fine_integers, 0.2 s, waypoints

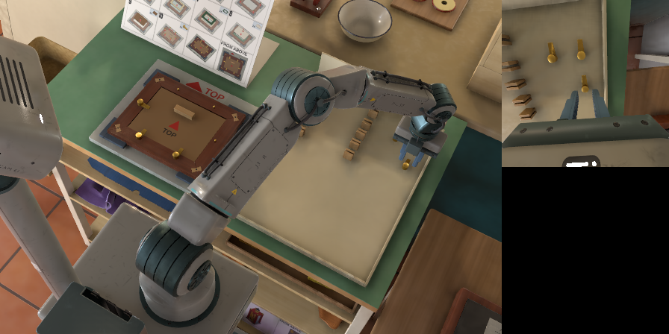R 645 -293 52, 0 0 -100, -3 -100 0, 25. Base. Camera -280 -302 1319, 47 23 -85, 49 -87 4
64547,-29283,5212,31387,-394,55,2492,0,0,0

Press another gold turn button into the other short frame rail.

64601,-29263,4702,31384,-329,61,2492,4,11,-2
